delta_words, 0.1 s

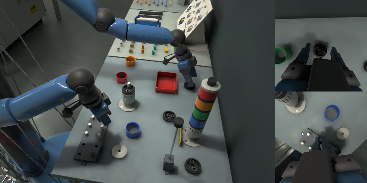R -105 592 467, 21 97 15, 60 -1 -80, 11. L 278 631 755, 45 88 -18, -38 0 -92, 68. Base. Camera 1503, 2 69 72, 100 -2 0

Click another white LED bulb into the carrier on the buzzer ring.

R right 22 up 22 away 42 tipaway 1 ccw 5 close 11 L right 0 B500500500
